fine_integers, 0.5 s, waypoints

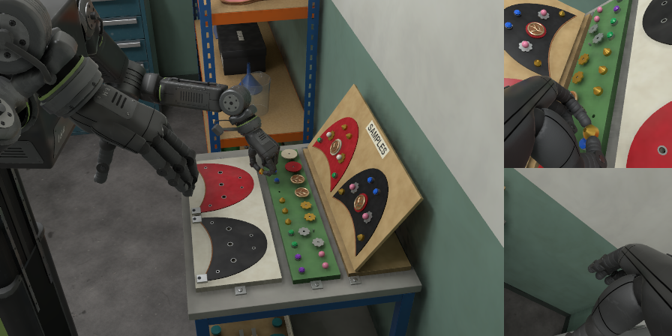R 365 -389 546, 0 0 -100, 100 0 0, 81, tips 13 -10 103, 18 89 104, 3 90 105, -11 90 102, -24 88 86. L 466 275 41, 0 0 -100, -79 61 0, 5, tips 14 -25 91, 15 -50 92, 5 -36 59, -8 -34 53, -18 -33 48. Base. Camera 517 -872 923, -5 80 -60, 100 5 -2
36490,-38885,54581,-22168,-22196,-1,8060,1254,-1035,10329,1775,8898,10427,331,8962,10528,-1055,8990,10218,-2367,8784,8576,46621,27460,4123,-13873,28164,-2,539,1445,-2497,9068,1519,-4962,9163,524,-3628,5902,-833,-3388,5279,-1766,-3302,4815,0,0,0

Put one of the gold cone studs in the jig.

36454,-38863,54592,-22174,-22200,1,8060,1252,-1034,10329,1776,8898,10428,330,8961,10529,-1056,8989,10218,-2367,8783,8577,40654,30568,1455,-15756,27126,-15,355,1446,-2625,9019,1537,-4904,9130,519,-3628,5892,-840,-3399,5293,-1737,-3302,4869,2,9,0
